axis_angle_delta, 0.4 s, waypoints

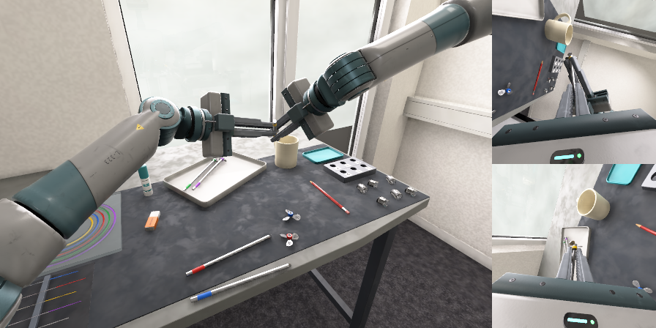R 680 -256 168, 76 3 -65, -64 -12 -76, 11. L 630 -197 210, -6 -97 -25, 41 -26 88, 7. Camera 197 164 409, 74 -49 -46, -57 -82 -3

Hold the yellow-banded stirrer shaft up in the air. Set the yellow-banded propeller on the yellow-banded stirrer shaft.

right position: -0.2 0.0 0.1; rotation: -0.66 0.58 0.48 19.9; gripper: 0.0
left position: 0.1 -0.2 0.3; rotation: 0.68 -0.57 -0.46 15.7; gripper: 0.0
